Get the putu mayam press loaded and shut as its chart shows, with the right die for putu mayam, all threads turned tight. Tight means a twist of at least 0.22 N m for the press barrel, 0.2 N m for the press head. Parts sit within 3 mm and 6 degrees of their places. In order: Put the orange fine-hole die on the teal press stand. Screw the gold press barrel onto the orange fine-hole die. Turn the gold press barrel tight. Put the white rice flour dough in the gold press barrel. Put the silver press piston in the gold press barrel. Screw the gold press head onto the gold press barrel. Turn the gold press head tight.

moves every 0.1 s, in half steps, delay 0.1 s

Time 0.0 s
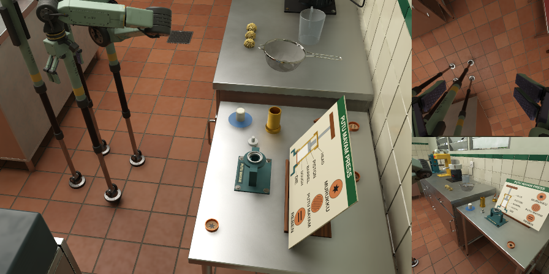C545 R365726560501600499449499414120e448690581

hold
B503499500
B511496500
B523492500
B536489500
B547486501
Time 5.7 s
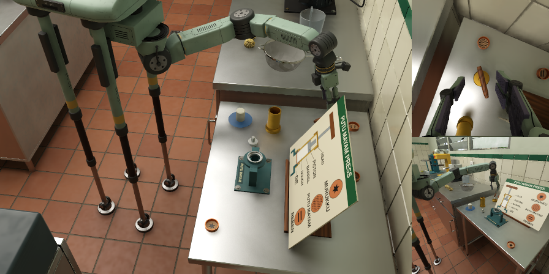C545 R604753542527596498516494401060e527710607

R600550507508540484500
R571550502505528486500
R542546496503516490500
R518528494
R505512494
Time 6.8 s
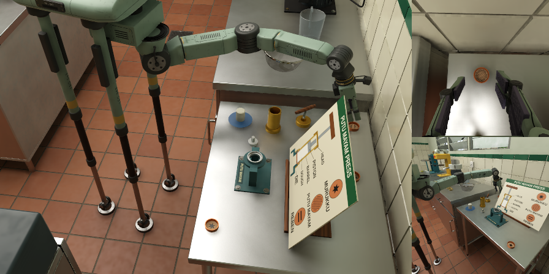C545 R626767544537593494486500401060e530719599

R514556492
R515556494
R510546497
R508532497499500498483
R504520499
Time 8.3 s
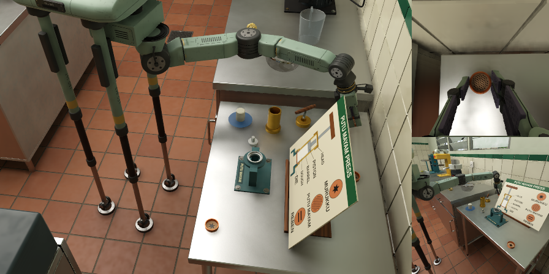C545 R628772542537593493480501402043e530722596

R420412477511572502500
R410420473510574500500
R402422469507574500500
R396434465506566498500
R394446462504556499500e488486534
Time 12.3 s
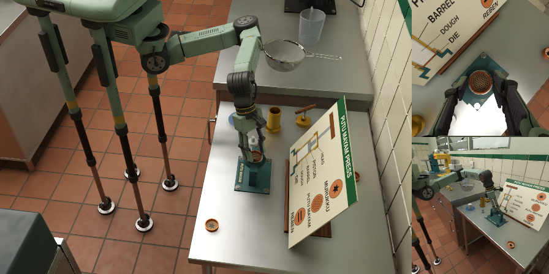C545 R529758486520593469416500445053e529709595

R501496502
R500476507501498502500
R503456518501490504500
R516456548501468514500
R533468580501444524512
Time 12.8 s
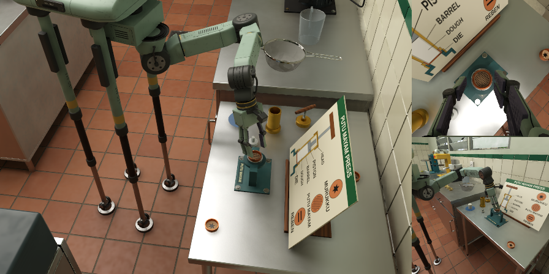C545 R529752489520593470419498441054e528707596

R546484601503426530500
R547494607506418531500
R546500605509418528500
R549500608509418526500
R550500610510416523500e478490557
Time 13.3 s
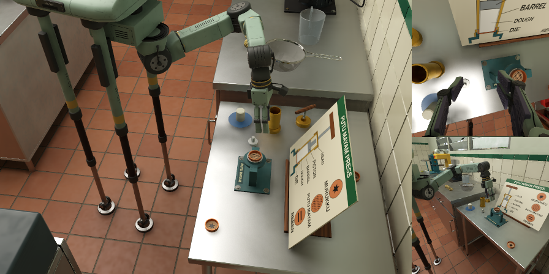C545 R540749515511598484475487404066e524704612

R547502607513416520500e477490550
R546506605514418519500
R541510594514426515500
R532522569512446509500
R517530540508470504500
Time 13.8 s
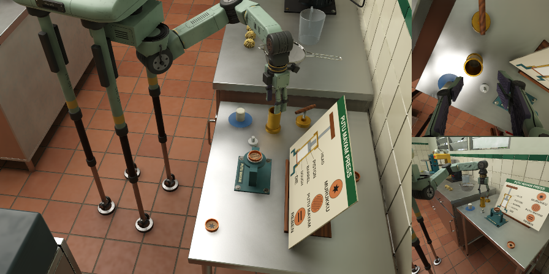C545 R552750541501600498545497411066e518701624

R508526514504488502500
hold
hold
hold
R500518500500500500496
R497536500
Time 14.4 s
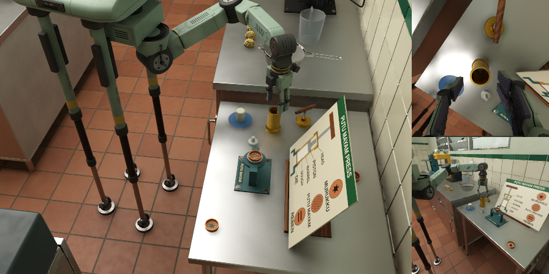C545 R553754544500600500552500415066e517702626

R497548500
R500546500
R500542500
R500534500499500498474
R500522500
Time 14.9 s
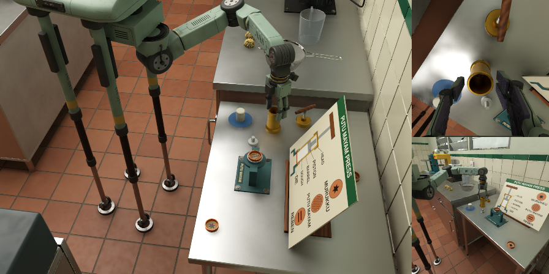C545 R553765544499600500552500415062e518706627

hold
hold
hold
R499472498
R497444492500498500500
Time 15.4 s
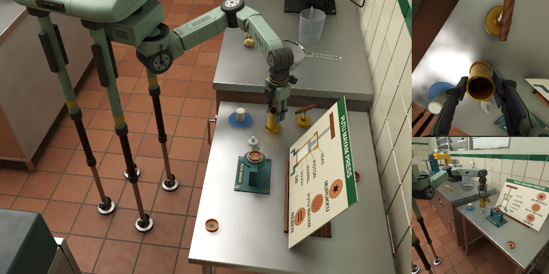C545 R553767544500600500553500415047e518708627

R487420470500490500500
R477412442502478499500
R465418416502470499500
R459430401500466500500e516456418
R456442395500464500500
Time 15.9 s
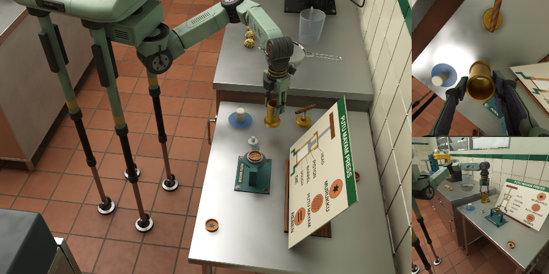C545 R549750533500600500563500423047e519697618

R456448391500462500500e512468403
R453456390499462498500e516490401
R451462384499460498500e511494397
R453474383497462500500
R453484388500464500500
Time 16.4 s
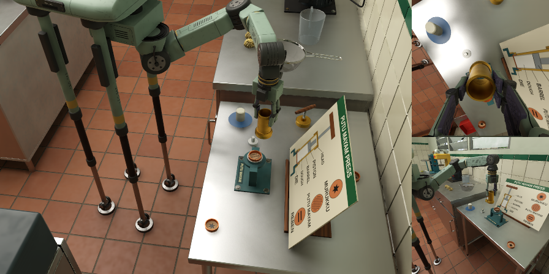C545 R537738505500600501585500448047e523691593

R461500412500472500500
R474512442499482498500
R491512474497490500500
hold
hold
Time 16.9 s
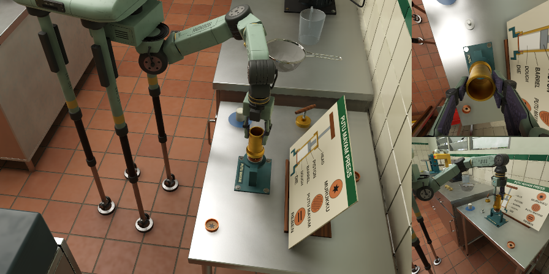C545 R529738485500600501595500467047e521689574

hold
hold
hold
R500504503
R498512501
R500516500
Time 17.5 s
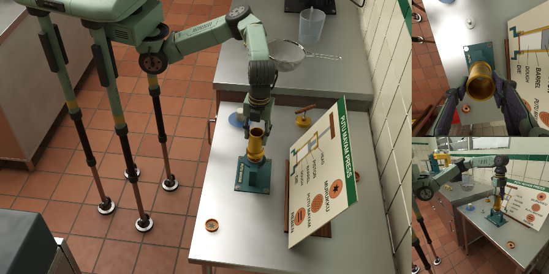C545 R529739486500600500595500468047e522689575

R500516500
R500514500
R500512500
R500512500
R500510500
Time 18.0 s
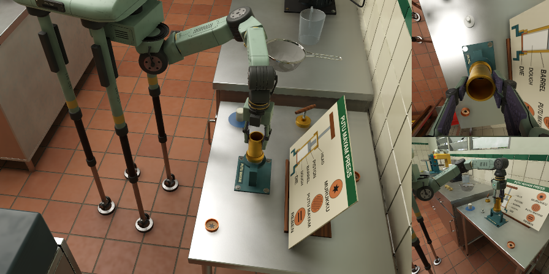C545 R529743486500600500595500468047e523691575

R500506503
hold
hold
R500498500500550500500
R500498500500598500500
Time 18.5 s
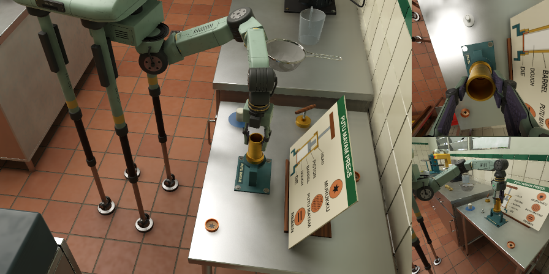C545 R529745486500600500594500466047e523691576

R500498503500622500500
R500498503500622500500e513534498
R501498502500624500500
R501498502500626500500
R501498502500624500500
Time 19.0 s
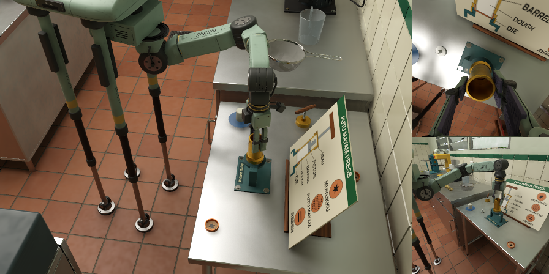C545 R529745486500600500514500401047e526699575

R501498502500624500500
R501498502500624500500
R500498500500624500500e500502500
R500498500500624500500
R500498500500626500500
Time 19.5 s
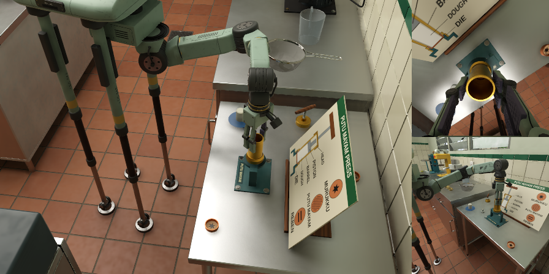C545 R529745486500600500418500442047e527703574

R501498502500624500500e500500500
R500498500500626500500e497486502
R500498500500624500500
R500498500500626500500
R500498500502624499500e497494500
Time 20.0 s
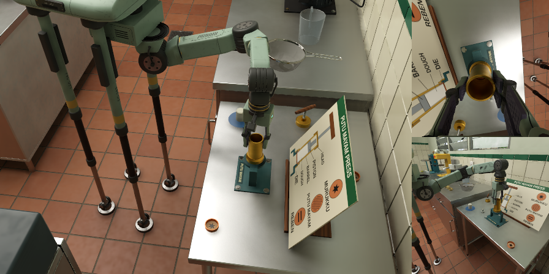C545 R529745486500600500411500546047e527703574

R500498500502626499500
R500498500500626500500
R500498500500626500500e503510500
R500498500500626500500e497488502
R500498500500624500500
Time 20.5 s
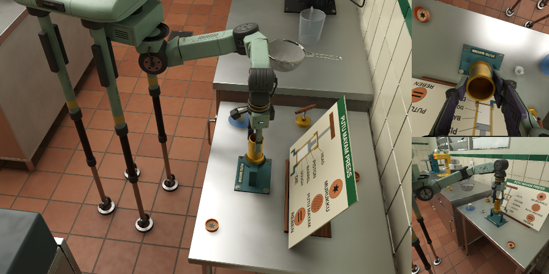C545 R529745486500600500502500600047e527705574

R498498501500624500500
R498498501500626500500e500496503
R498498501500626500500e498490504
R498500501500618500510
R500500500502578499508
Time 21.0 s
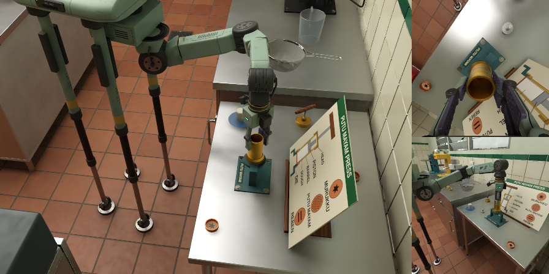C545 R529745486500600500590500544047e527703574

R500502500502526499500
R500500500500458500500
R501500502500406500500
R501500502500378500500
R500500500500376500500
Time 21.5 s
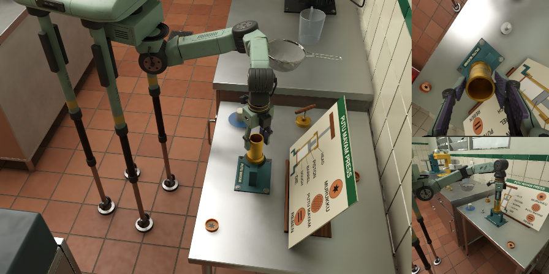C545 R529745486500600500580499560055e527703574

R500500500500374500500
R500500500499376498500e490468507
R501500502500374500500
R500498500498374501500
R500500500498374501500e494484505
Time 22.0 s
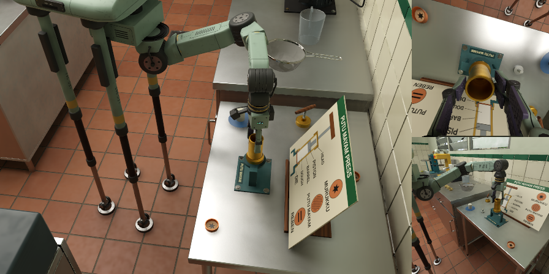C545 R529745486500600501482499598055e525696575

R500500500499372498500e498496501
R500500500500374500500
R500500500500376500500e502502499
R500500500500374500500
R499500498500374500500e498496501
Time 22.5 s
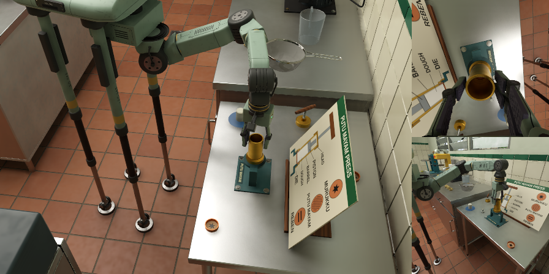C545 R529745486500600500404500527055e524693576

R500500500500374500500e501504502
R500500500500376500500
R500500500500376500500e502506499
R500498500500374500500e500500500
R500500500500374500500e502504499
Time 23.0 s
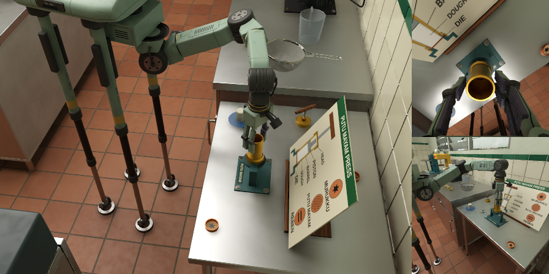C545 R529745486500600500433500425055e524693576

R501500502502376499500e502502499
R500500500500376500500
R500500500500374500500e502504499
R500500500500376500500
R500500500500380500481e496490501
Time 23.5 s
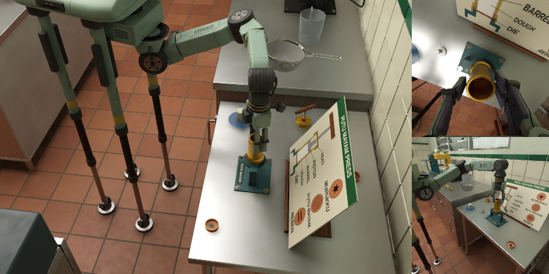C545 R529745486500600500537500407055e524693576

R500500500500420500500
R498500501500474500500
R500500500500542500500
R500502500500594500500
R500502500500622500500
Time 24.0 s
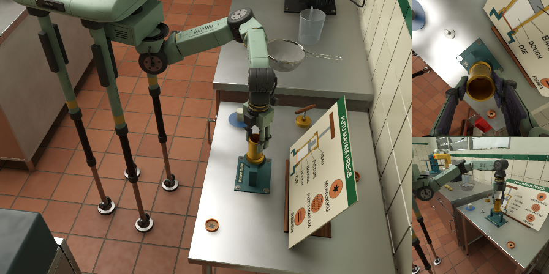C545 R529745486500600500560500420047e523692576

R500502500500628500500
R500502500500628500500
R500500500500626500500
R500500500500626500500
R498500501500624500500
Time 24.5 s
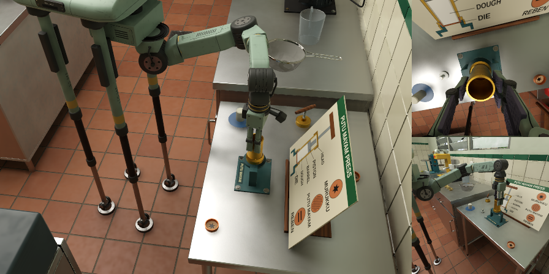C545 R529745486500600500453500412047e526699575

R498500501500624500500
R498500501503626500500
R498500501503628500500e500504497
R498500501500626500500
R498500501500624500500
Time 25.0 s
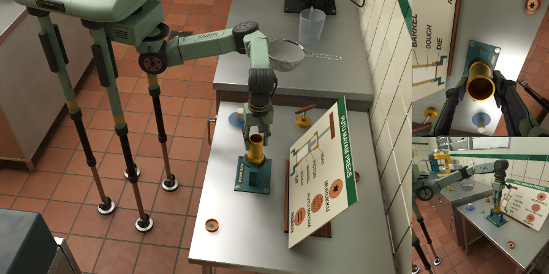C545 R529745486500600500400500502047e527704574

R498500501500626500500e498492501
R500500503502624499500
R500500503502624499500
R500500503502628499500e500502500
R500500503501626502500e497488502
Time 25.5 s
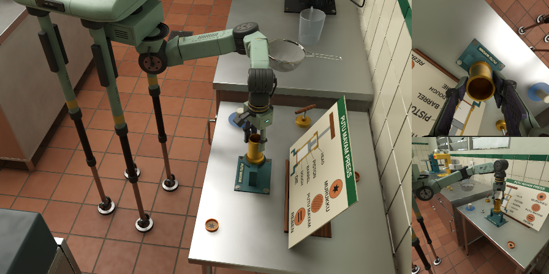C545 R529745486500600500457500590047e527704574

R500500503501626502500
R501500502502624499500
R501500502502626499500e498496501
R501500502502626499500
R501500502502624499500e500502497
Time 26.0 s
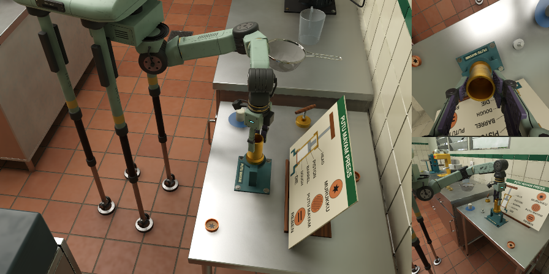C545 R529745486500600500563500578047e527704574

R501500502502616499510
R501500502502576499508
R501500502502534499500
R499500498500508500500
R499500498
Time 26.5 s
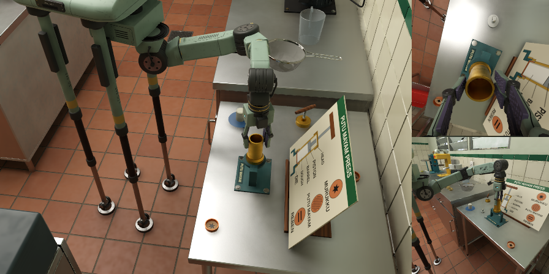C545 R529745486500600500598500520055e527706574

hold
hold
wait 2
R500500500500450500500
R500500500500402500500
R500500500500374500500
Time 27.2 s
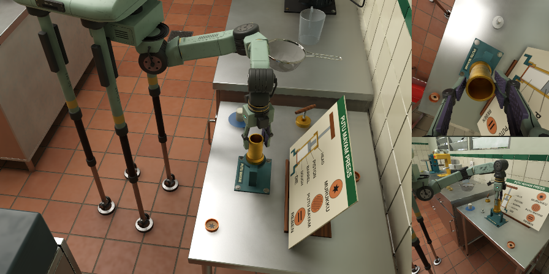C545 R529746486500600500591500541055e527705574

R500500500500376500500
R500500500500374500500
R500500500500374500500
R500500500500374500500
R501500502500374500500
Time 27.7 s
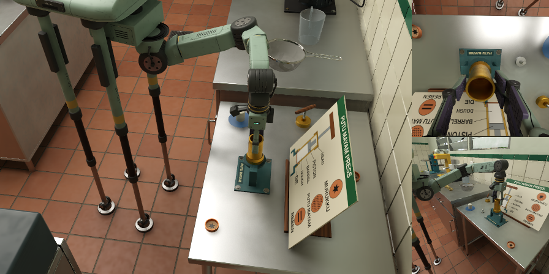C545 R529746486500600501505499600055e526699575

R500500500499372498500
R500500500499376498500
R500500500500374500500e497492502
R500500500498374501500
R500500500500374500500e501504502
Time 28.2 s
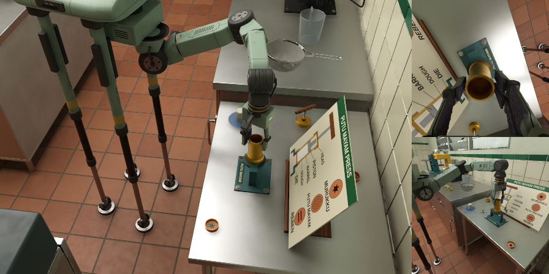C545 R529746486500600501412500548055e524694575

R500498500500374500500e500500500
R500500500500374500500e498496501
R502500499499374498500e501502502
R500500500500372500500
R500500500500376500500e503508500
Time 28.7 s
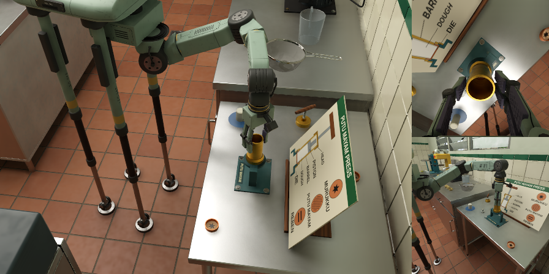C545 R529746486500600500419500442055e524694576

R500500500500376500500
R500500500500374500500e500500500
R500500500500374500500e502504499
R500500500500384500481
R500500500500420500500
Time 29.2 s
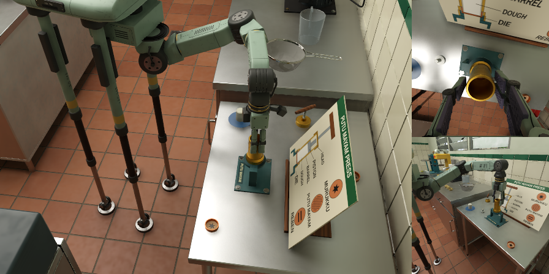C545 R529746486500600500515500401055e524694576

R500498500500472500500
R500500500500542500500
R500502500500594500500
R500502500500620500500
R500502500500626500500
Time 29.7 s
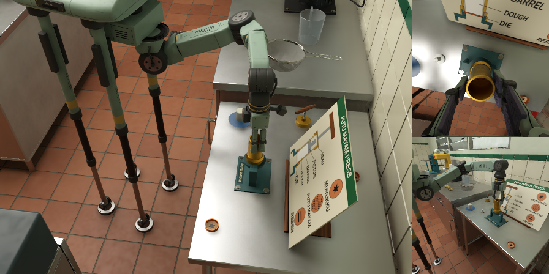C545 R529746486500600500497500400047e524694576

R500502500500626500500
R500500500500624500500e510532493
R498500501500626500500
R498500501500626500500
R498500501502628499500
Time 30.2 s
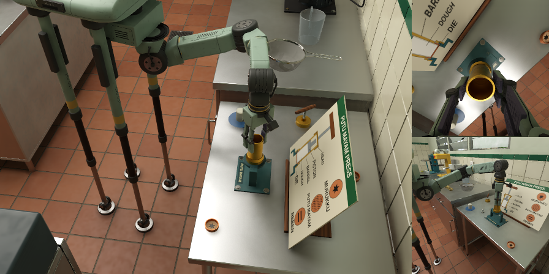C545 R529746486500600500409500458047e527702575

R498500501503626500500e499496498
R498500501503624500500
R498500501500626500500
R500500503500628500500e500498500
R500500503501628502500e497488502
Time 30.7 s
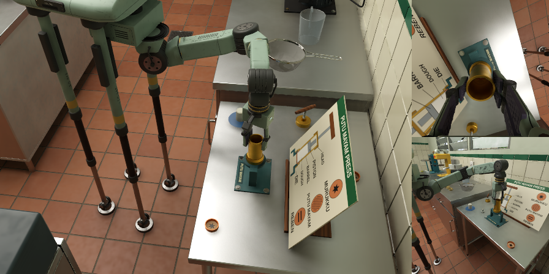C545 R529746486500600500422500563047e527704574

R500500503502628499500
R500500503502628499500e502508496
R501500502501626502500e498494501
R501500502501626502500
R501500502502624499500
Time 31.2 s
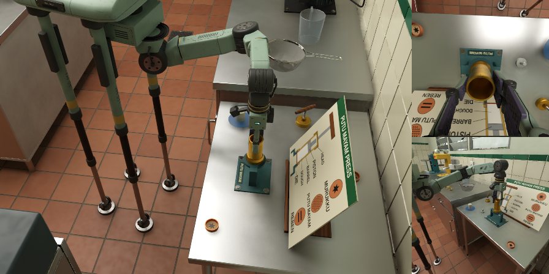C545 R529746486500600500523500597047e527704574

R501500502502624499500e500500500
R501500502502624499500e497488500
R501500502502618499510
R501500502500578500508
R500500500500528500500
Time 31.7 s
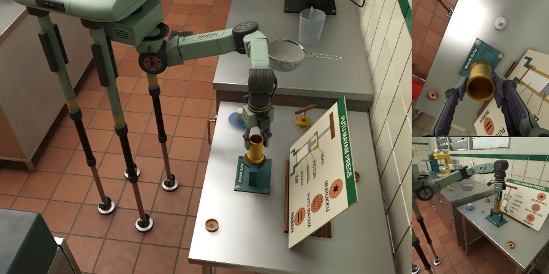C545 R529746486500600500596500527049e527704574

R499500498502458499500
R499500498502406499500
R500500500500380500500
R501500502499374498500
R500500500500374500500
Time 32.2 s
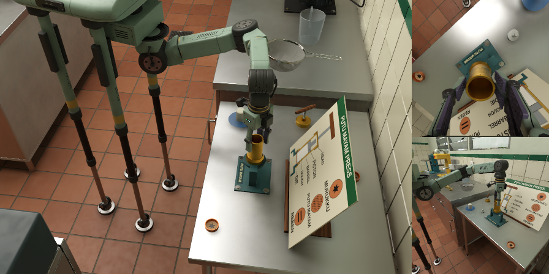C545 R529746486500600500565500576055e527702574

R500500500500376500500
R500500500500376500500e489468506
R500500500499372498500
R500498500499376498500e492480503
R500500500500372500500e498496501
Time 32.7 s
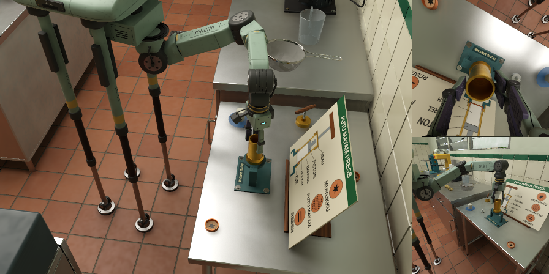C545 R529746486501600500460500592055e524695575

R500500500498374501500
R500500500500374500500e501504502
R501498502500378500500
R500500500500376500500e502506499
R500500500499374498500e502504499
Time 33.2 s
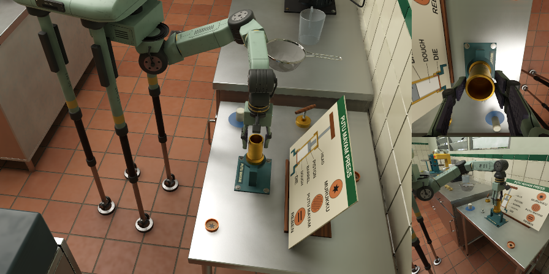C545 R529746486500600500400500506055e524694575

R499502498500374500500
R500500500500372500500e502502499
R500498500500376500500
R500500500500372500500e500500500
R500500500500380500481e502504499
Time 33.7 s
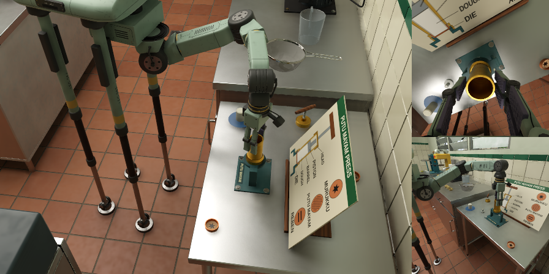C545 R529746486500600500451500413055e524694576

R500500500500422500500
R500500500500466500500
R500500500
hold
hold
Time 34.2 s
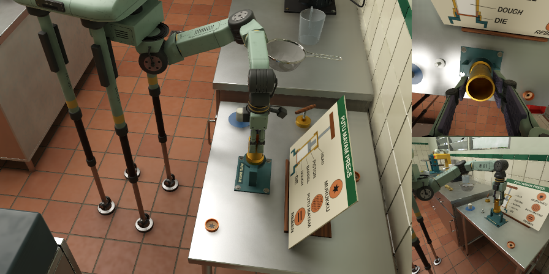C545 R529746486500600500496500400047e524694575

hold
hold
R500500500500544500500
R500500500500590500500
R500500500500612500500
R500500500500612500500
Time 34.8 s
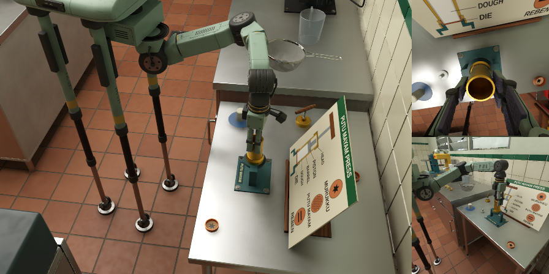C545 R529746486500600500457500410047e525696575

R500500500500612500500
R500500500500616500500
R500500500500616500500
R498500501500614500500
R498500501500614500500
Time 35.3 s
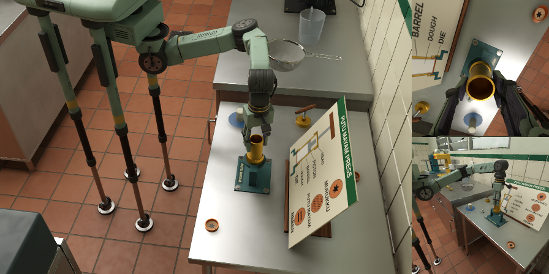C545 R529746486500600500401500487047e526701575

R498500501500614500500e502508496
R498500501502616499500e499498498
R498500501502616499500
R498500501500614500500
R501500502500608500500e498492501
